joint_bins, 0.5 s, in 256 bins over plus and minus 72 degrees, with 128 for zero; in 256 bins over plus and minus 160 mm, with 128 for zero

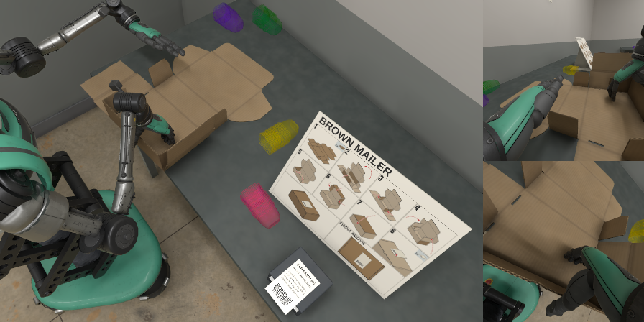R joints 23 18 -36 119 20 -112 43, 365 -67 861, -42 0 -91, 91 2 -42, 96, tips 15 -11 123, 21 105 124, 4 105 125, -13 107 122, -28 105 102. L joints 37 26 -11 72 89 -84 -33, 530 158 913, -29 -58 -76, -68 69 -26, 28, tips 55 -104 74, 27 -141 101, 4 -153 102, -18 -145 98, -40 -121 88. Torso joints 279. Base. Camera 213 -692 1794, 32 37 -87, 78 -62 2

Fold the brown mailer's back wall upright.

128 128 128 128 128 128 128 254 128 128 128 128 128 128 128 129 128 128 128 128 128 128 128 133 118 129 113 135 127 151 75 128 128 128 128 128 128 128 128 128 128 128 128 128 128 128 128 128 128 128
